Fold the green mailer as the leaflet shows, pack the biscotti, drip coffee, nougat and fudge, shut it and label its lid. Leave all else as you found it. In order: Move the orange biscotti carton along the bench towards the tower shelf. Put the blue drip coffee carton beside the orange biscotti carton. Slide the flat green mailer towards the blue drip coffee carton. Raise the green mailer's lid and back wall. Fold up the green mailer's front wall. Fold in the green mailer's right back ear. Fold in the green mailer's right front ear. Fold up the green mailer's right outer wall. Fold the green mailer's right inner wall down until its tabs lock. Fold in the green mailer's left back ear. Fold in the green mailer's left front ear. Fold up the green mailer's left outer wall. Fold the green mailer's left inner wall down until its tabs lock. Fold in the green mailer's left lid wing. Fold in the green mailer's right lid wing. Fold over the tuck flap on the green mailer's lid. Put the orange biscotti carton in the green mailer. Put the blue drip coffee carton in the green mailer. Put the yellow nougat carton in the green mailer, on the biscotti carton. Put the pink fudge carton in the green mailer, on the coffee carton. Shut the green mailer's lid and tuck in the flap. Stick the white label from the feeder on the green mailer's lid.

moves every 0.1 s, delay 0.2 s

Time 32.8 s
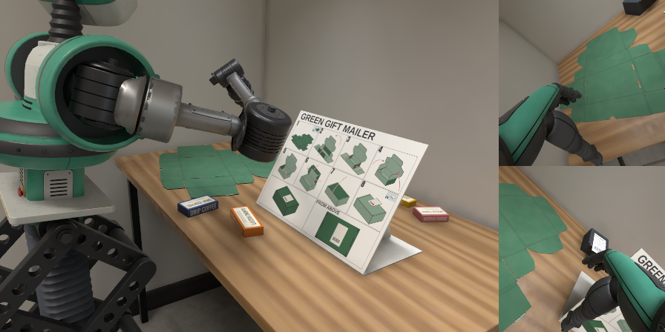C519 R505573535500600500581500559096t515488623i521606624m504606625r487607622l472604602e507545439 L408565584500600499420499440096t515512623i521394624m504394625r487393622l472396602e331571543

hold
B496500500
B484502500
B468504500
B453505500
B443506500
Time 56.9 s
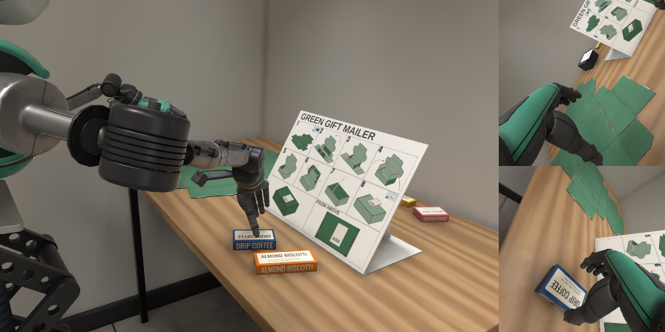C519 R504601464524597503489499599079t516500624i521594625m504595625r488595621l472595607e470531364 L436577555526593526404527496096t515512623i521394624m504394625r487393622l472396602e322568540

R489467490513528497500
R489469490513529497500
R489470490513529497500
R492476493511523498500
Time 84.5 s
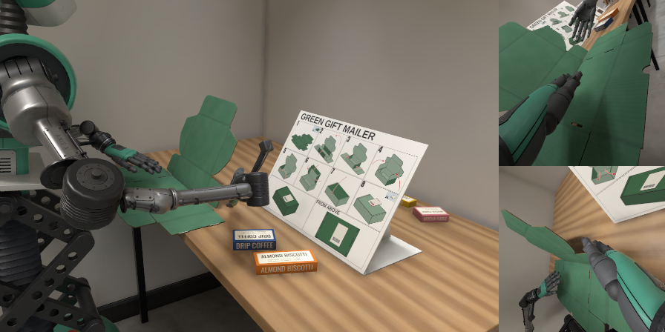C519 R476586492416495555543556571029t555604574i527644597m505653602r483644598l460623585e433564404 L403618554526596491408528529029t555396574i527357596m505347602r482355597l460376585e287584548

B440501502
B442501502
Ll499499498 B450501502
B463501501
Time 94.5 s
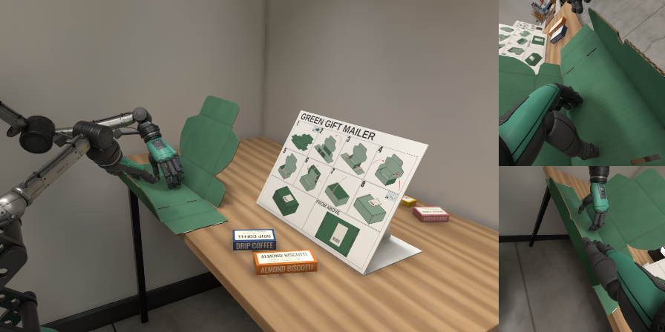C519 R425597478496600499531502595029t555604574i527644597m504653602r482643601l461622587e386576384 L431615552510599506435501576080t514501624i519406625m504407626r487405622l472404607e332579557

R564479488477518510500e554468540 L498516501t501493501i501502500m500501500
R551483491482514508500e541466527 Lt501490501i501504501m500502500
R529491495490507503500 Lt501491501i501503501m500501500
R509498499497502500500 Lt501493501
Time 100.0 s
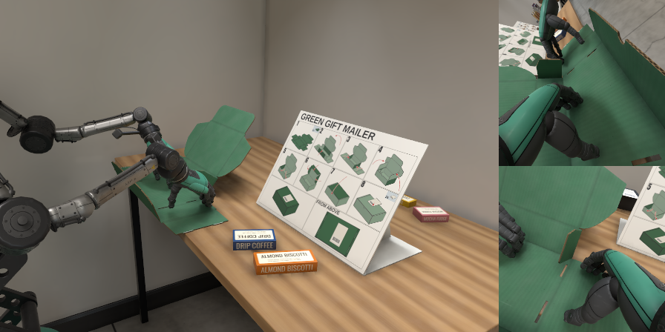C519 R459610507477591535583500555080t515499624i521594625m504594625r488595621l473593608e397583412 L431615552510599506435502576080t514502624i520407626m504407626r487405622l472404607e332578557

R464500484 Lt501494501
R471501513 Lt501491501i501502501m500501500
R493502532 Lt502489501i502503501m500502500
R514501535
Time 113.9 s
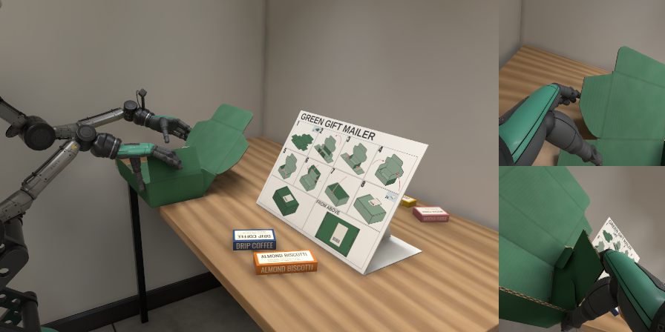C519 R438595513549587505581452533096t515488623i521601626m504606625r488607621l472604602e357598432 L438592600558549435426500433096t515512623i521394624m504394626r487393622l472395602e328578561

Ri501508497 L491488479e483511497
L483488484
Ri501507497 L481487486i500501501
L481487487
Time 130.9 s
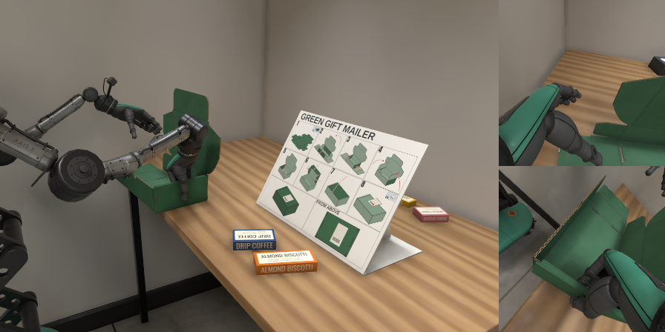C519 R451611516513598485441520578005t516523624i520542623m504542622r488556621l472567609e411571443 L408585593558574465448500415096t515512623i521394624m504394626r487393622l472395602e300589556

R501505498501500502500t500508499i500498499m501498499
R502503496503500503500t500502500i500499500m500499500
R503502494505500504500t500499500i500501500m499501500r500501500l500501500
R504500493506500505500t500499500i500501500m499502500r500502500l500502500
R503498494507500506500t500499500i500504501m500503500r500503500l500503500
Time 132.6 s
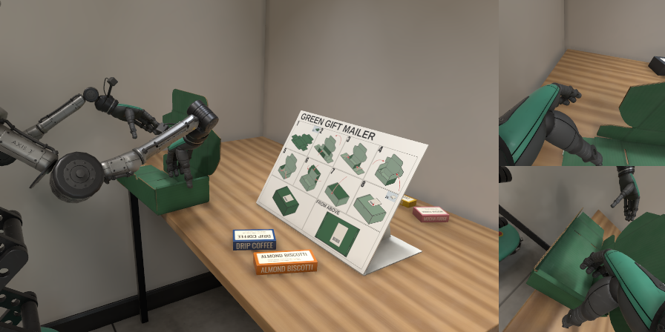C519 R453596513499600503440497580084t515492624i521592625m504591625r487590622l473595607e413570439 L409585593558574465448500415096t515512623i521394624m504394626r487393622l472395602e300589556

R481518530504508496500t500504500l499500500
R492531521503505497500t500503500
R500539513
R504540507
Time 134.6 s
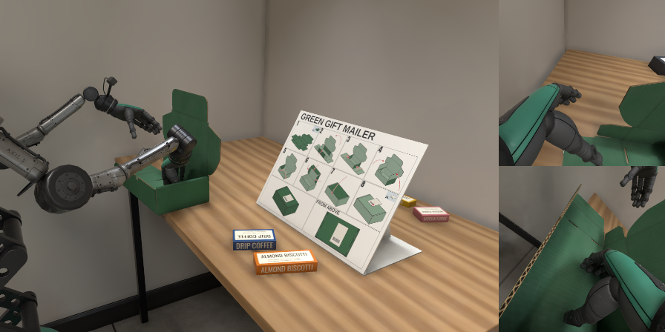C519 R444614530509599508452497588081t515498624i521595626m504594625r487595621l472596606e404578442 L408585593557574465448500415096t515512623i521394624m504394626r487393622l472395602e304591551

Ri500499500
hold
Rt501506501
Rt501507501
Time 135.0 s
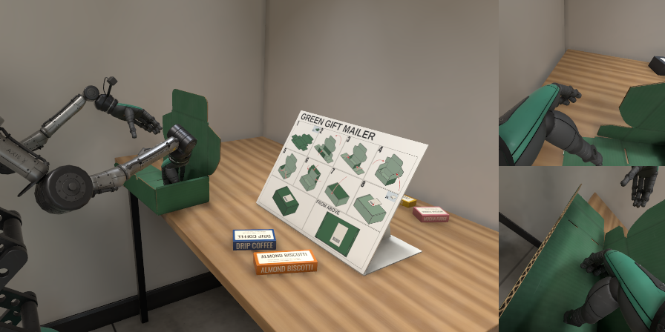C519 R444614530509599508452497588081t515498624i521595626m504594625r487595621l472596606e404578442 L408585593557574465448500415096t515512623i521394624m504394626r487393622l472395602e310593545

hold
Ri500499499 L504508500502504503500t500496502i500510502m500505500r500505500l500503502e495497508
R501510499501500501500t501508501i500498499 L509523499507514508500t500490502m500510500r500511500l501508504e490492524
R500511499500500501500 L513537499512521512500t500489501i500509501m500510500r500511500l501508504e494488531
R500511499499500501500i500499500 L514544499514524514500t500495501i500504500m500504500r500504500e502488527
R500511499499500501500 L517543494512521513500t500499500m500503500r500502500l500499500
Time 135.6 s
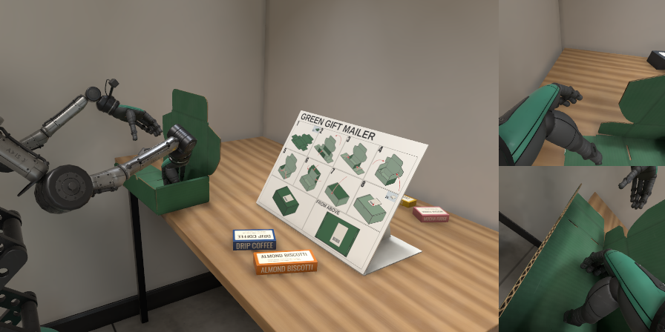C519 R444614530509599508452498588081t515498624i521594625m504594625r487595621l472596606e404578442 L409587593554576465445500417096t515510624i521399625m504397626r487396622l472397603e308591549

R500512499498500500500 L520538483507513508500l500501501
Rt500508501i500499501 L520530473503506504500t500501499l500501500
L514519466m500500499l500502501
L502510466t500495501i500503501m500502500
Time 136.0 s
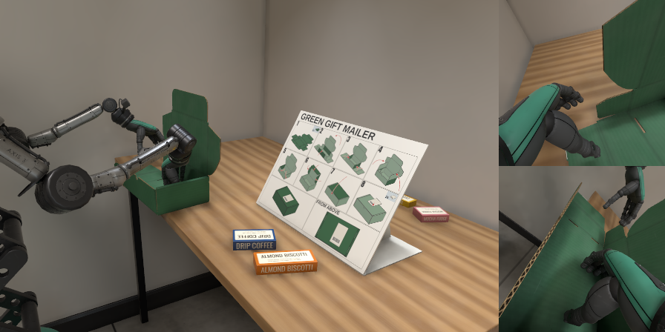C519 R444614530509599507452499588080t515499624i521595624m504594625r487595621l472596606e404578442 L415605589527590466421500439082t515503625i521406625m504405626r487404622l472402606e310588556

R500512500i501498501 L487505469t500500499i499500500m500499500
L482502471t500498500i500502500m500501500r500503500l500501501
Rt500506501 L488501468t500492501i500505500m500503500r500507500l500505502
Ri500498501 L500501466t500499500i501500500m500499500r500500499l500499500
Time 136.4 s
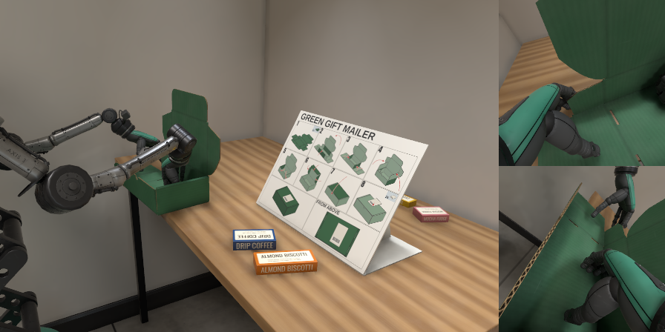C519 R444614530509599507452499588079t515500624i521595625m504594625r487595621l472596606e404578443 L417611577525591466420500440079t515501625i521407626m504406625r487405622l472405607e308591550

L512501465i501499500m500499500r500497500
L520502468t500504499i501497500m500498500r500496500e511499497
L525501472i501498500e514496504
Rt501504500i501500500 L526501477e516494511
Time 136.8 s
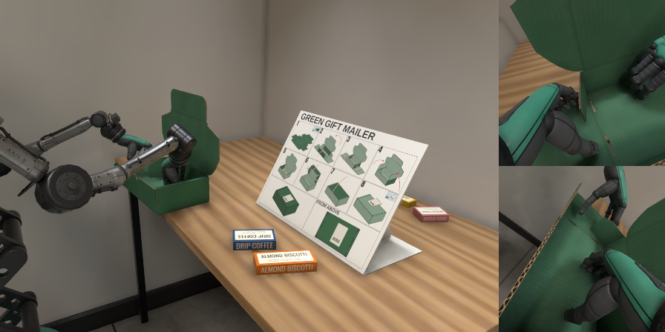C519 R444614530509599507452498588078t515500625i521593626m504594625r487595621l472596606e404578443 L414611562526591467421500439077t515499625i520407625m504406625r487406621l473406607e305594543

L527501480e519494509
Rt501503500 L518501492i501499500e511494511
L497500509e493496512
Rt501502500 L478501527
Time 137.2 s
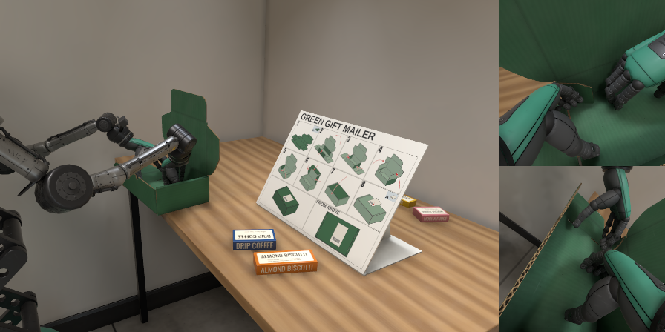C519 R444614530509599507452498588077t515501625i521593626m504594625r487595621l472596606e404578443 L424611552525591467420500439079t515500624i521406626m504406625r487405622l473406607e311592546

L467502540i500501500
Rt501501500i500500501 L462501544
L457501542
Rt501501500 L452501529
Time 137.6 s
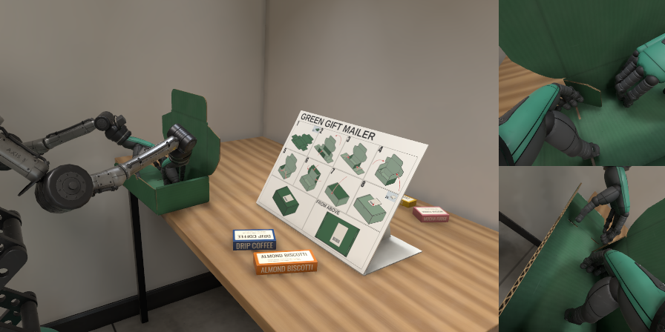C519 R444614530509599507452498588078t515501624i521594625m504594625r487595621l472596606e404578443 L418611560526591467420500440080t515500624i522405626m504406625r487405622l473406607e305591551

Rt501500501i500501500 L449501507
L462500487
Ri500502499 L493500476
Rt501500500 L522501480
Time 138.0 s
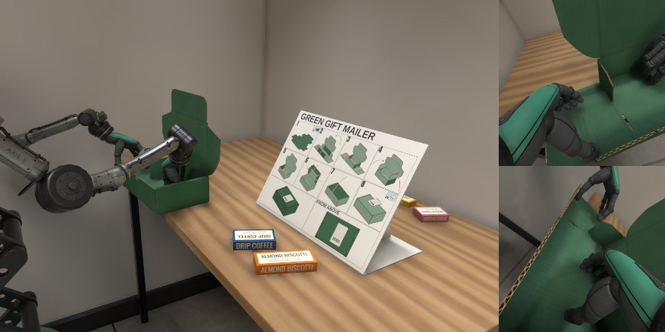C519 R444614530509599508452498588078t515501624i521593626m504594625r487595621l472596606e404578443 L398610571526591467420500439079t515500625i521406626m504406625r487405622l473406607e286588555

Rt501501500m500499500 L537501496
Rt501506500i500499500m500498500 L539501508
Rt501509500i500497501m500497500 L539500507
Rt500506500m500499500 L537501496
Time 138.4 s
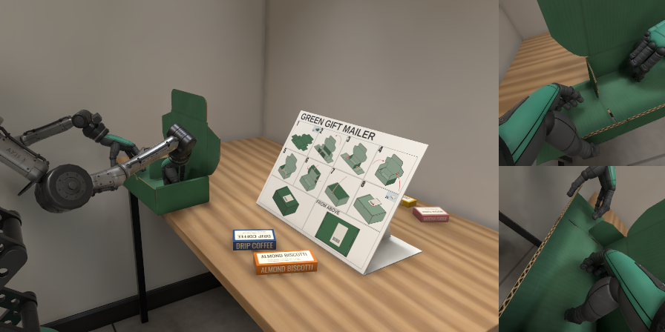C519 R444614530509599507452498588078t515501625i521593625m504594625r487595621l472596606e404578443 L399610563526591466420500440079t515500624i521406626m504406625r487405622l473406607e289590553

Rt500504500i500498500 L534501483
Rt500502500m500501500 L529501473t501498500
Rt501501500i500499500 L524501469t502498500
Rt501500500m500501500 L519501467i500499500
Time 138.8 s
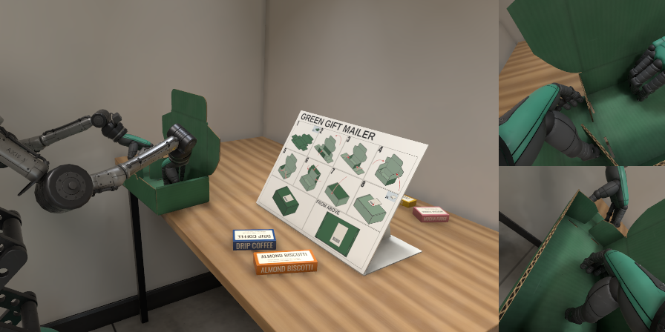C519 R444614530509599507452498588075t515502624i521593626m504592625r487595621l472596606e404578443 L416610563525591466420500440081t514502624i521406626m504406625r487405622l473406607e303590553

Rm500501500 L514501467t503499501
Rt501499500i500500501 L506501480
L496501505
L486502528500500500500t502501500
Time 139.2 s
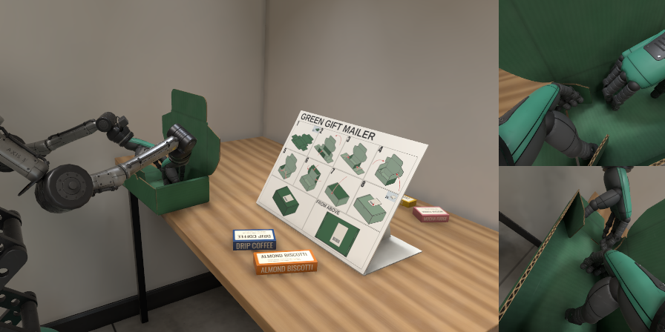C519 R444614530509599507452498588076t514502624i521593625m504593625r487595621l472596606e404578443 L423610552525591466420500440078t514500624i521406626m504406625r487405622l473406607e311592547

L480502540
Rm500501500 L475501544t500502499
L471501547
Ri500501499 L474501540t499501500
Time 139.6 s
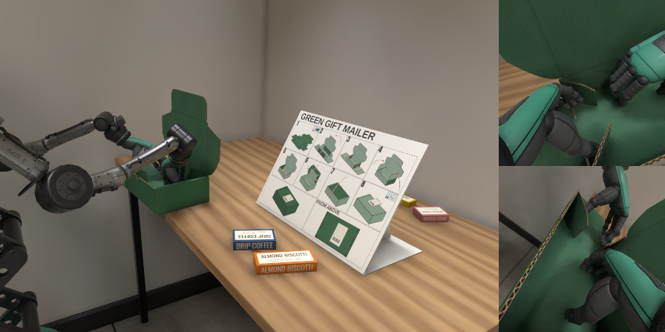C519 R444614530509599507452498588076t514502624i521593626m504593625r487595621l472596606e404578443 L419610557526591466420500440079t517499625i521406626m504406625r487405622l473406607e306591550

L486501523t499500500
Ri500501500 Lt499500500
hold
hold
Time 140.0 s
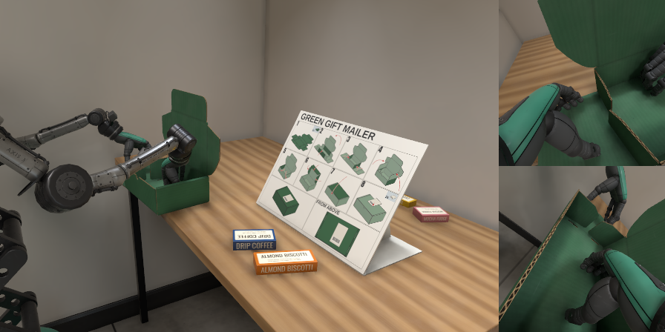C519 R444614530509599507452498588077t514502624i521593625m504594625r487595621l472596606e404578443 L409610571526591466420500440080t516501624i521405626m504406625r487405622l473406607e297589556

Rt501498500
hold
L502502501
L503502501
hold
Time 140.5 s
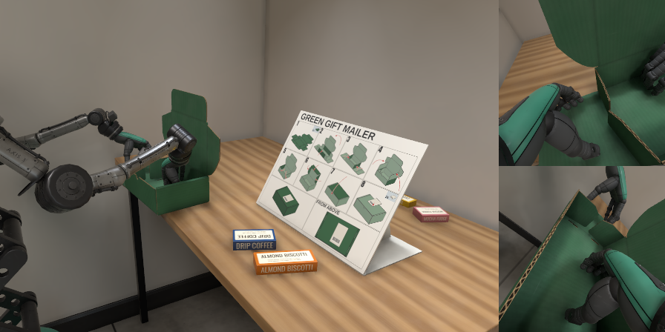C519 R444614530509599507452498588077t514502624i521593625m504594625r487595621l472596606e404578443 L409610571526591466420500440080t515501624i521405626m504406625r487405622l473406607e297589556

hold
L501502501
hold
L501501501
Le505507488
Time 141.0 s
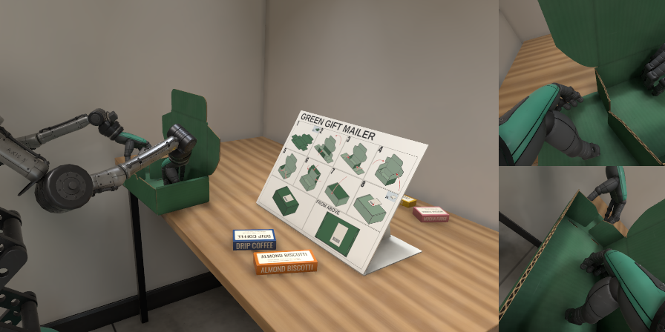C519 R444614530509599507452498588077t514502624i521593626m504594625r487595621l472596606e404578443 L409610571526591466420500440080t515501624i521405626m504406625r487405622l473406607e297589556

Le510512476
Le513513470
L502501501e514510472
Le510506480
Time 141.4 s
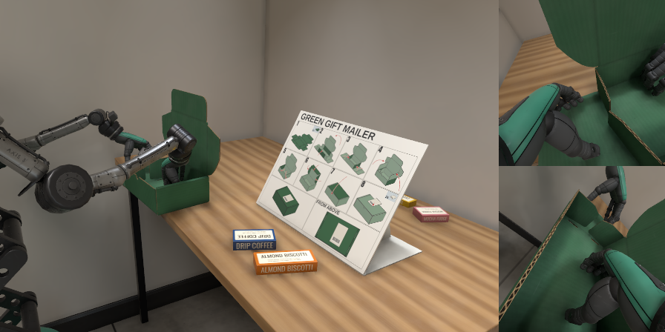C519 R444614530509599507452498588077t514502624i521593626m504594625r487595621l472596606e404578443 L409611572526591466420500440080t515501624i521405626m504406625r487405622l473406607e299591552

hold
hold
hold
hold
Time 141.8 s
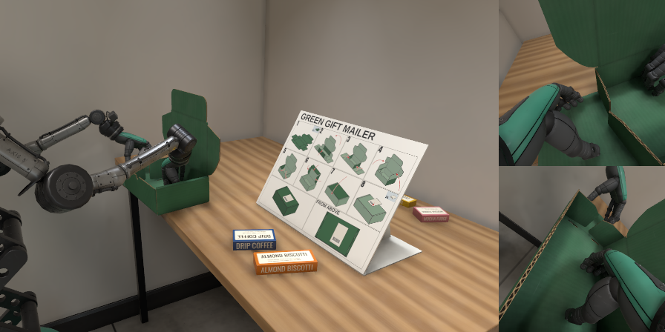C519 R444614530509599507452498588077t514502624i521593626m504594625r487595621l472596606e404578443 L409611572526591466420500440080t515501624i521405626m504406625r487405622l473406607e303594544

L488494492509500491500t500504500i500496500m500496500r500496500l499495498
L474489484518500481500t500509499i500491499m500490500r500491500l500492496
L467495479523500476500t500511499i500490499m500489500l500492496
L469506481523500475500r500493500l500494497
L471516482523500475500r500496500
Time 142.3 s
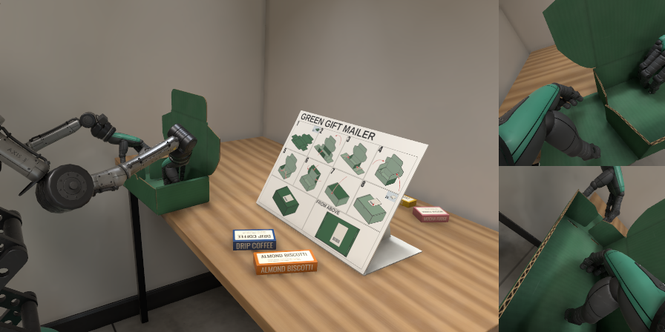C519 R444614530509599507452498588077t515502624i521593626m504594625r487595621l472596606e404578443 L404609569536590477421517441089t515505624i521401625m504401625r487401622l472402606e292595538

L471520482524499475500
L471522482524499475500
L471524482523500476500
L471527483523500476500
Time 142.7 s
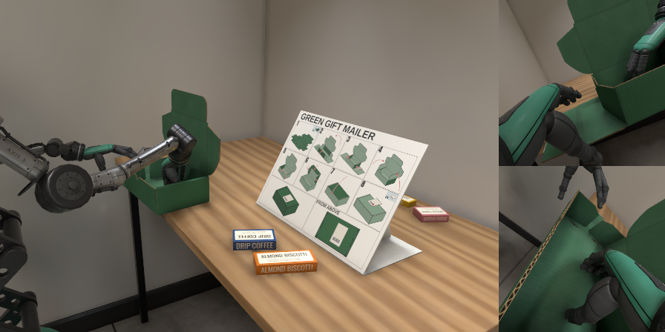C519 R444614530509599507452498588077t514502624i521593626m504594625r487595621l472596606e404578443 L393612563565576507435560453096t515512623i521394624m504394625r487393622l472396603e267591521

L473530484523500476500e498499496
L479536487518500481500e510507507
L486541493512500487500e518511512
L494543497506500493500e522512517
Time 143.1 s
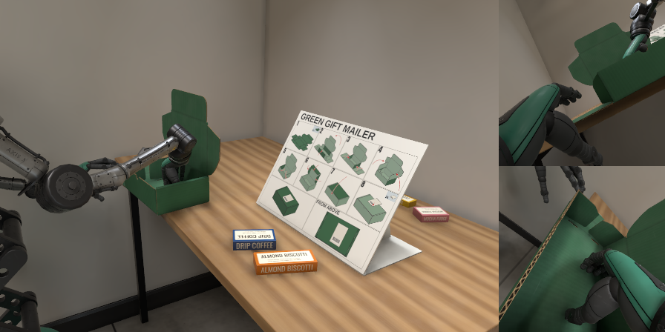C519 R444614530509599507452498588077t514502624i521593626m504594625r487595621l472596606e404578443 L383619557583549526456586475096t515513623i521394624m504394625r487393622l472396602e260587514

L501542501e524512517
L511532509
L521520516500500501500
L528508520
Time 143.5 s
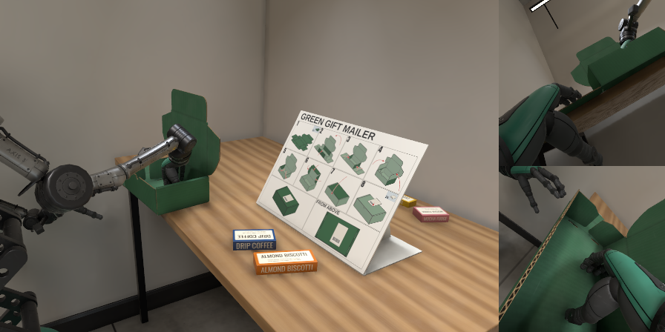C519 R444614530509599507452498588077t514502624i521593626m504594625r487595621l472596606e404578443 L378636554590530532472595489096t515513623i521394624m504394625r487393622l472396602e268592520

L528501520
L518491513
L507482505500500502500
L500478500499501504500
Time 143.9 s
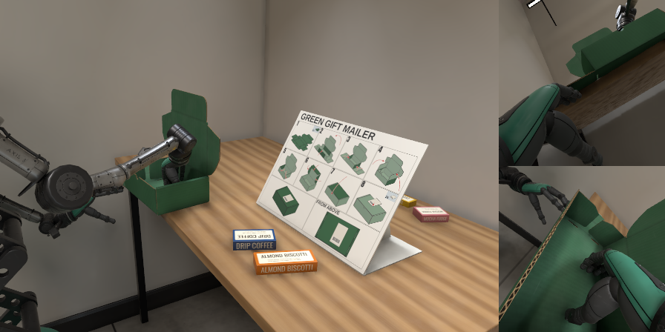C519 R444614530509599507452498588077t514502624i521593626m504594625r487595621l472596606e404578443 L387641561590530532472595490096t515513623i521394624m504394625r487393622l472396602e279595525

L500476499498502505500
L500476499498502507500m500499500e477492495
L500476498497502508500
L501476495497502509500m500497499
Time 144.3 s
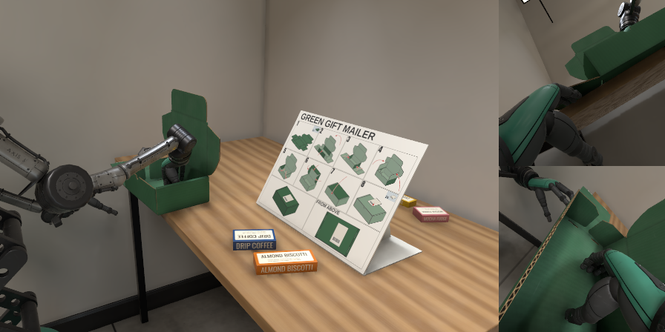C519 R444614530509599507452498588077t514502624i521593626m504594625r487595621l472596606e404578443 L388633562589535531467594489096t515513623i521394624m504395626r487393622l472396602e273594525

L503477493497503509500
L505478491498503510500m500496499
L507479490497503510500
L509481487497503510500i501496499m500499500
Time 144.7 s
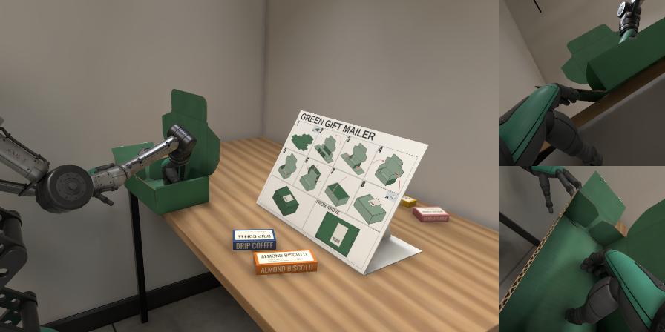C519 R444614530509599507452498588077t514502624i521593626m504594625r487595621l472596606e404578443 L388625560585545527457589486096t515513623i521395624m504395626r487393622l472396602e264590523

L510482487498502510500i501495498m500501500
L512479490499500511500i501495498
L514474495500498512500i502495498
L515471500500497512500i502493497
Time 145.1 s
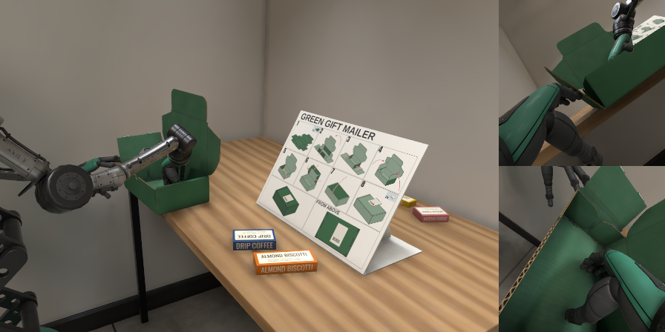C519 R444614530509599507452498588077t514502624i521593626m504594625r487595621l472596606e404578443 L391616555578559521443581485096t515513623i520397625m504392625r487393622l472396602e261588522

L516471503501497511500i502492497
L518474503502497511500i502492497
L520477502503498512500i502492497e530512501
L521481501504500512500e531511515
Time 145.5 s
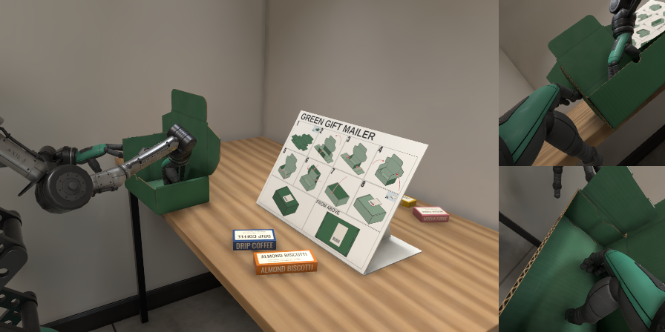C519 R444614530509599507452498588077t514502624i521593626m504594625r487595621l472596606e404578443 L396606554567571523431570482096t515513623i521397625m504393625r487393622l472396602e267591517

L522484501504501512500e531509526
L524488500503501511500e533507529
L524491500502501509500e533505529
L524496498501500507500i502498499e530503525
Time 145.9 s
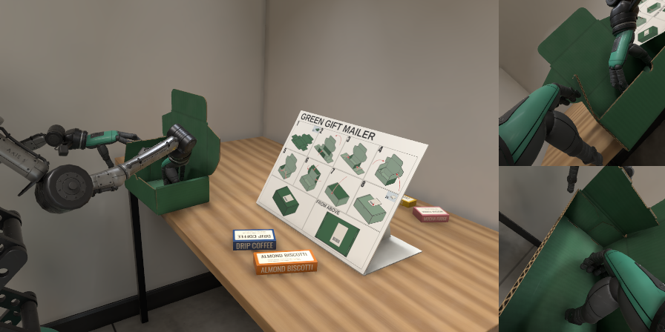C519 R444614530509599507452498588077t514502624i521593626m504594625r487595621l472596606e404578443 L403597555554579528421559484096t515513623i521392623m504393625r487393622l472396602e279596521

L522500498501499505500e525501520
L515501499500499503500i502499499e516500512
Li502498499
hold
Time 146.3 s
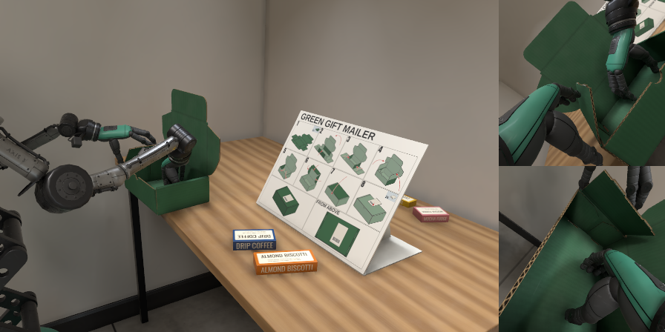C519 R444614530509599507452498588077t514502624i521593626m504594625r487595621l472596606e404578443 L412594554546584529416552485096t515513623i521393624m504393625r487393622l472396602e291597531

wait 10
Li501497498
hold
hold
hold
hold
hold
hold
Li500497498
hold
hold
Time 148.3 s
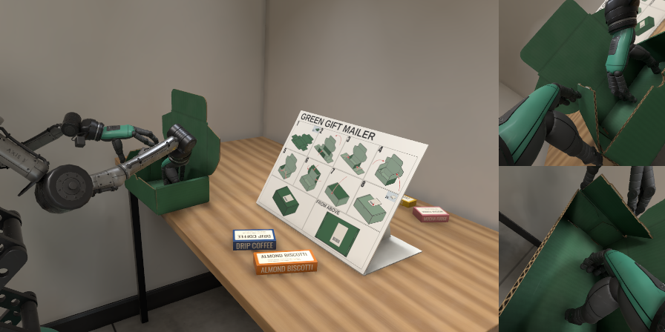C519 R444614530509599507452498588077t514502624i521593626m504594625r487595621l472596606e404578443 L413594554545584529415551484096t515513623i521394624m504393625r487393622l472396602e292597532

Li501496498
hold
Li502495497
L503502501500501502500t500492501i501502500m500504500r500503500l500502501
L505505501500507506500t500489502i501505501m500506501r500505500l500504502
L507507500499512510500i500506501m500506500l500504502
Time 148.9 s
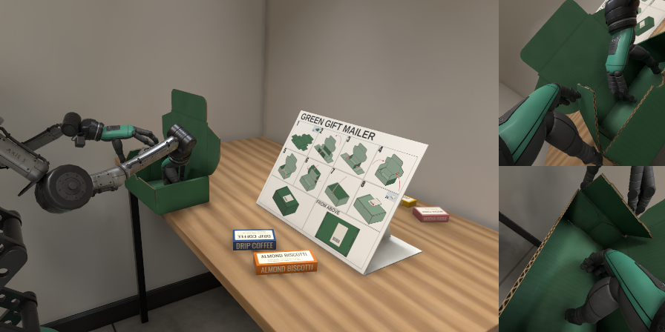C519 R444614530509599507452498588077t514502624i521593626m504594625r487595621l472596606e404578443 L413594554545584529415551484096t515513623i521394624m504393625r487393622l472396602e292597532

L507509500499513513500t500493500m500505500r500504500l500505502
L506509499499511515500t500495500m500505500r500504500l500505502
L505510499500508516500t500496500m500505500r500504500l499505502
L504509499500506516500t499494500i501500499m500505500r500504500l499506501
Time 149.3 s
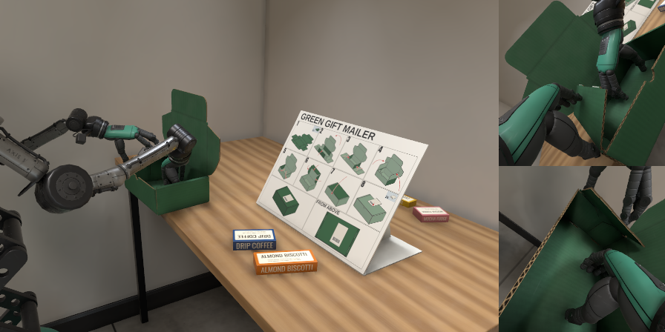C519 R444614530509599507452498588077t514502624i521593626m504594625r487595621l472596606e404578443 L414596553541588524410544493088t515502625i520400626m504399625r487398622l473403606e296595542

L502508500500504516500m500505500r500504500l499504500
L502507502500504515500t500495500i501495499m500505500r500504500l500502500
L502507507499513515500t500496500m500505500r500504500l499499499
L503506512497523515500t500496500i501494498m500505500r500504500l499497498
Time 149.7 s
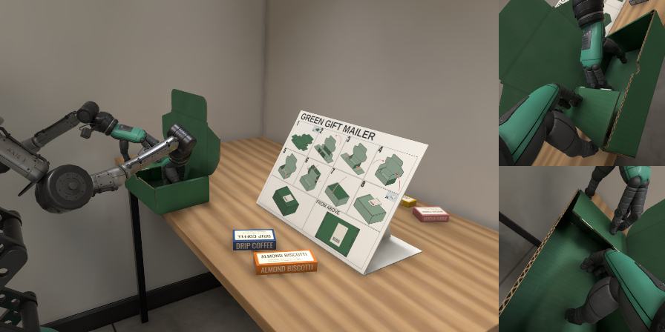C519 R444614530509599507452498588077t514502624i521593626m504594625r487595621l472596606e404578443 L415599553521596520402521504076t515495624i520402626m504406625r488404622l473415610e305592548

L503504515495529513500t500496500m500505500r500504500l499497498
L504504513493529511500t500496500m500505501r500504500l499494498
L506504511493529508500t500496500m500506501r500504500l499492498
L507505509493529506500r500505500
